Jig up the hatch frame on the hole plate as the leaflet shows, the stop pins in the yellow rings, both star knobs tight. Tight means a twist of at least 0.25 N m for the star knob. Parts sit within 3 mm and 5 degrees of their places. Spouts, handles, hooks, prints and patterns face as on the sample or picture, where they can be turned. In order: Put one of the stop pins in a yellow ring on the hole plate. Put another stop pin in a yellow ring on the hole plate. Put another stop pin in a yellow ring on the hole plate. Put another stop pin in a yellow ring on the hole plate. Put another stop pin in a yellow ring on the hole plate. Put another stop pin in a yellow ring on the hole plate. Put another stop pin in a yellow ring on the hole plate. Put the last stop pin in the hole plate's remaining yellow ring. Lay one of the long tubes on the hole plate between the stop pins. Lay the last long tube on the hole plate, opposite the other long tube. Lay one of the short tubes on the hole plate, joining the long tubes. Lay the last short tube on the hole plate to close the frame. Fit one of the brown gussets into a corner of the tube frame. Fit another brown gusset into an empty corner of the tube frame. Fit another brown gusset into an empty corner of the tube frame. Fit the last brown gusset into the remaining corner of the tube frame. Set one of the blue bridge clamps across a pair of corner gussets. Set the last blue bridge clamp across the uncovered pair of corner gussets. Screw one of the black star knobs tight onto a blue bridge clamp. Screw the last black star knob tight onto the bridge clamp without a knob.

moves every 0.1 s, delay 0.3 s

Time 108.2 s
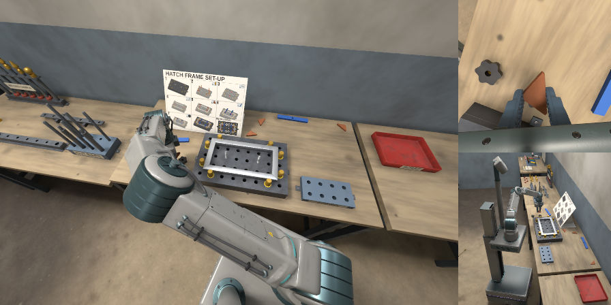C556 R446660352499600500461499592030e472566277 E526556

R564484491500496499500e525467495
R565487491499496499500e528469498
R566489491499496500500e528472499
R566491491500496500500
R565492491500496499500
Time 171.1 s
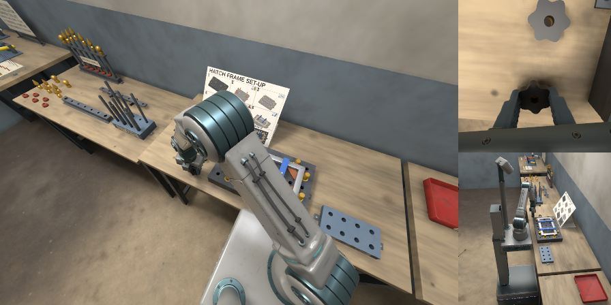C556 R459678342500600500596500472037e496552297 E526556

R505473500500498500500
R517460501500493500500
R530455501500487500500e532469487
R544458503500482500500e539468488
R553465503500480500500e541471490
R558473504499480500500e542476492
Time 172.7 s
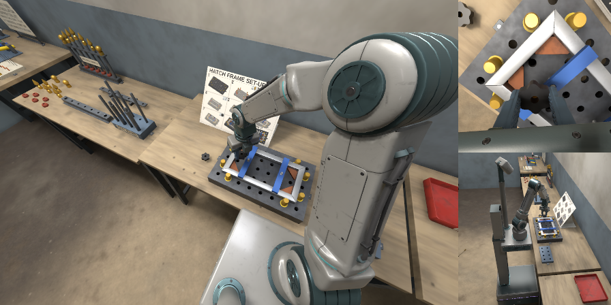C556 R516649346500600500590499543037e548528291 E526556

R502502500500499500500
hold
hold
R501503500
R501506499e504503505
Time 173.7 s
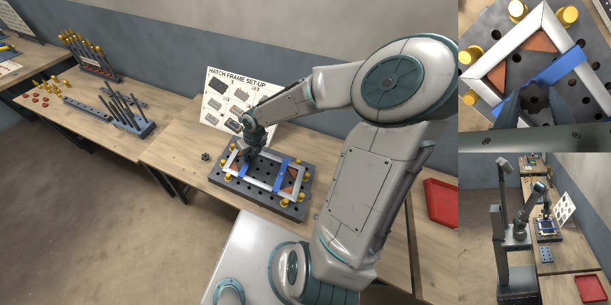C556 R521654346500600501587500549037e557532296 E526556

R500501500500505500500e502501501
R500501500500514500500e503501502
R500501500500533500500
R500501500500551500500
R500501500500560500500
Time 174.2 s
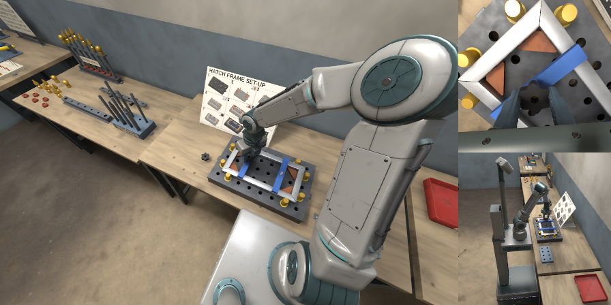C556 R521655346500600500591500541037e558532297 E526556

R500501500500562500500
R500501500500562500500
R500500500500563500500
R500500500500563500500
R500500500500562500500
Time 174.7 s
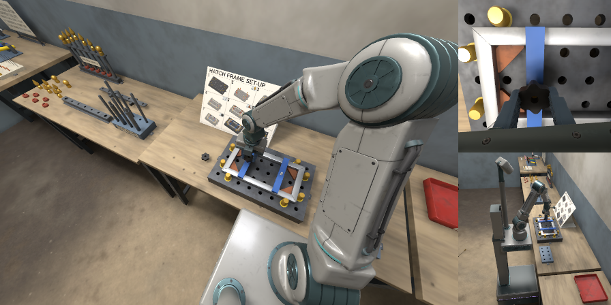C556 R521655346500600500583500444037e550530295 E526556

R501500500500562500500
R501500500500562500500
R501500500500562500500e481499494
R501500500500562500500
R500500499500561500500
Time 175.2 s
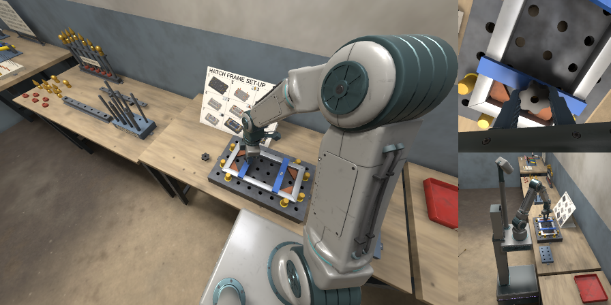C556 R521655346500600500485500401037e542529292 E526556

R500500499500561500500
R500500499500562500500
R500500499500562500500
R500500499500562500500
R500500499500562500500
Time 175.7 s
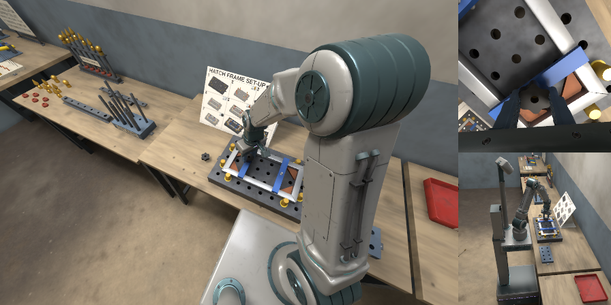C556 R521655346500600500402500481037e533529290 E526556

R500500499500561500500e481502495
R500500499500561500500
R500500499500562500500
R500500499500562500500
R500500499500562500500
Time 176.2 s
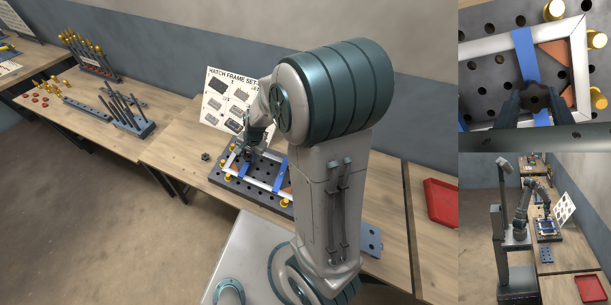C556 R521655346500600500431500572037e524530287 E526556

R500500499500562500500
R500500500500561500500e477508495
R500500500500561500500
R500500500500562500500
R500500500500559500500
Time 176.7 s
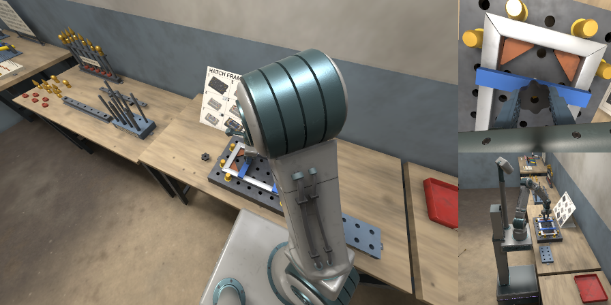C556 R521655346500600500535500594037e514533285 E526556

R500500500500543500500e478510496
R500500500500524500515
R500500500500510500500
hold
hold
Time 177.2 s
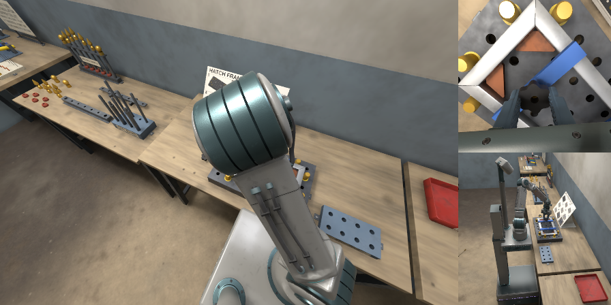C556 R521655346500600501593500536042e503537283 E526556

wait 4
R501500500
hold
hold
hold
R500500499500487500500
R500500499500472500500
R501500500500456500500
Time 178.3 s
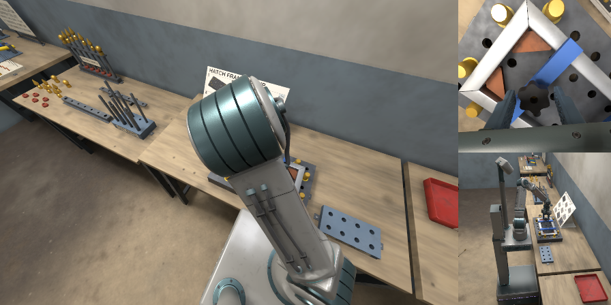C556 R521655346500600500594500533052e503537283 E526556

R500499500500445500500
R500499500500439500500
R500499500500438500500e520492504
R500500500500439500500
R500500500500439500500
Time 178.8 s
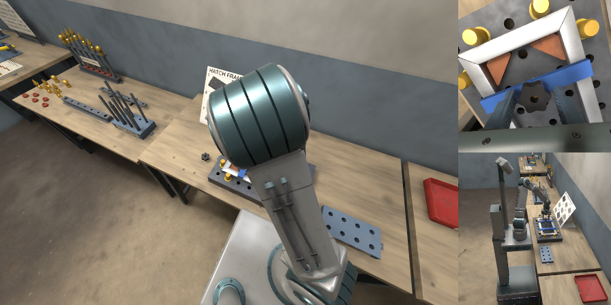C556 R521655346500600500552500586052e512533285 E526556

R500500500500438500500
R500500500500438500500
R500500500500438500500
R500499500500439500500
R501500500500439500500
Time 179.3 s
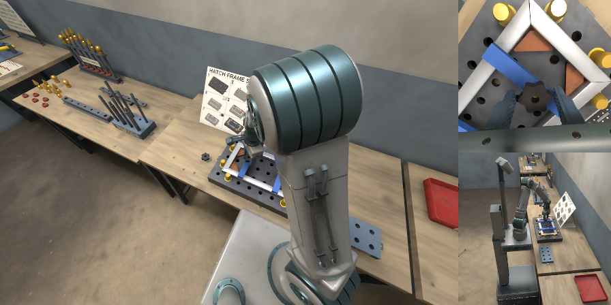C556 R521655346500600501445499584052e522530287 E526556

R500500500500439500500e514499504
R500500500500438500500
R500499500500438500500
R501500500500438500500
R500500500500439500500
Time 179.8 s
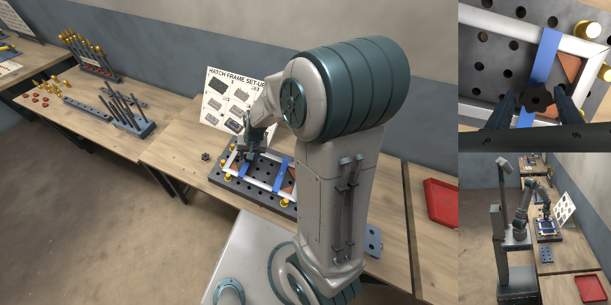C556 R521655346500600501401500488052e531529289 E526556

R500500499500439499500
R500500500500438499500
R500500500500438500500
R500500500500439500500
R500500499500439500500e514501503
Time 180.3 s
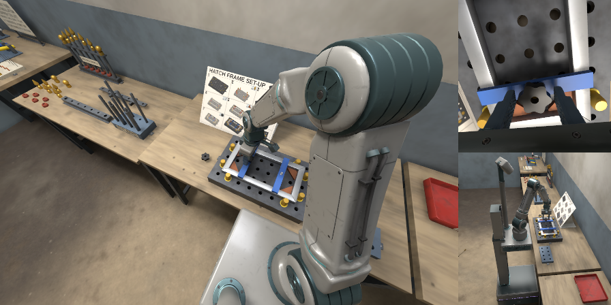C556 R521655346500600500467500405052e540529292 E526556

R500500500500438500500
R500500500500438500500
R501500500500439500500
R501500499500439500500
R500500500500440500500
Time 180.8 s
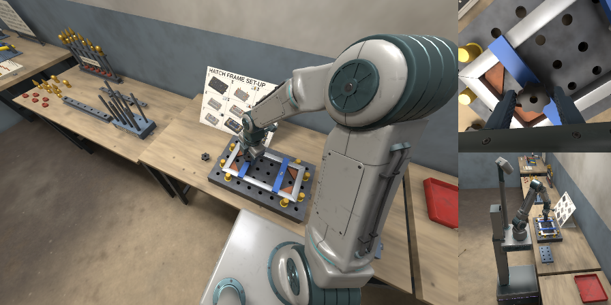C556 R521655346500600500578500438052e548530294 E526556

R500500500500450500500e513503504
R500500500500463500460
R500500500500479500460
R500500500500493500460
R500500500500499500490
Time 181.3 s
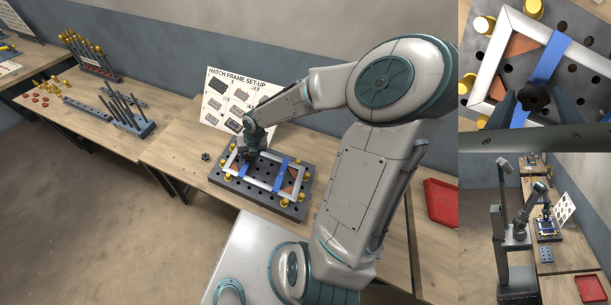C556 R521655346500600500596500527052e556532297 E526556

R501500500500501500490
R501500500500501500490
hold
R500500500500500500500
hold
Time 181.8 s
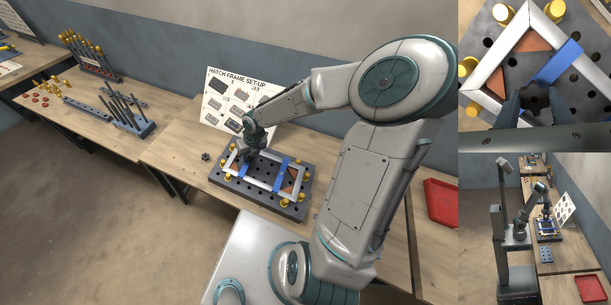C556 R521655346500600500594500533037e557532297 E526556

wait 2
R501500500500513500500
R501500500500528500500
R501500500500544500500
R501500500500555500500
R501500500500561500500
R501500500500563500500
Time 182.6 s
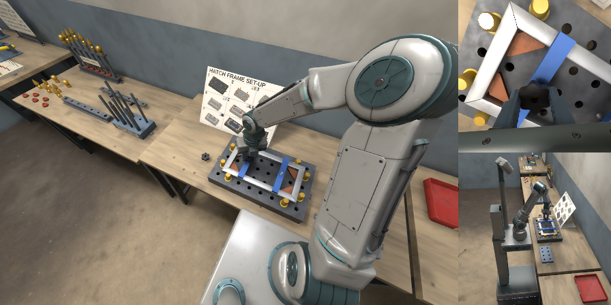C556 R521655346500600500600500498037e554531296 E526556

R501500500500563500500
R501500500500562500500e480497494
R501500500500562500500
R501500500500562500500
R501500499500562500500
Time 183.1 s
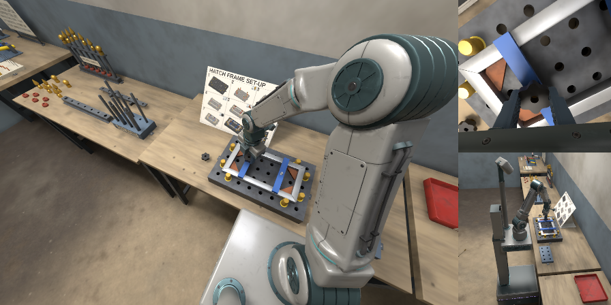C556 R521655346500600500543500409037e545529293 E526556

R501500499500562500500
R501500499500562500500
R501500499500562500500
R501500499500562500500
R501500499500562500500e481501494
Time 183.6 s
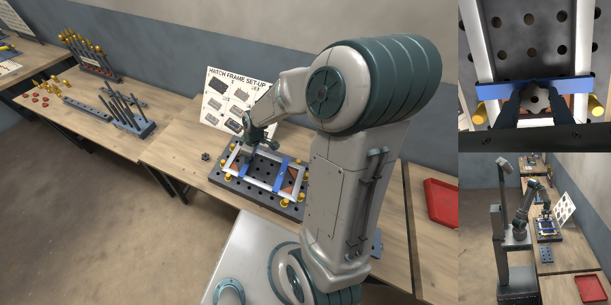C556 R521655346500600500437500422037e536529291 E526556

R501500499500561500500
R501500499500561500500
R501500499500562500500
R501500499500562500500
R501500499500562500500
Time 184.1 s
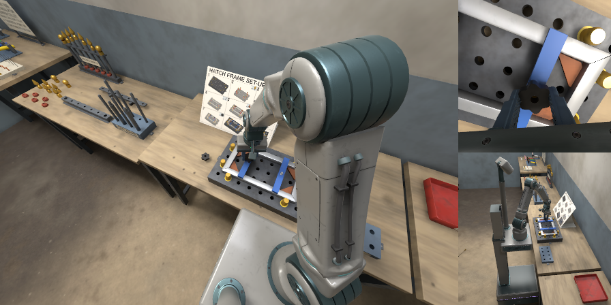C556 R521655346500600500402500522037e528529288 E526556

R501500499500562500500
R501500499500562500500e478505495
R501500499500562500500
R501500499500562500500
R501500499500562500500
